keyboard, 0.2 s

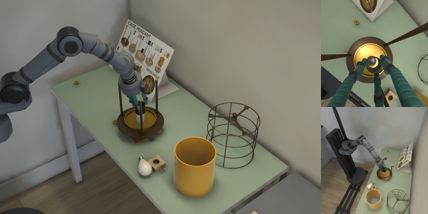R -101 1181 1464, 18 95 26, 80 -29 53, 49. Base. Camera 1333, 0 63 78, 100 1 0

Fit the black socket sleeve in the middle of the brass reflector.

> a1 f7 w2 x9
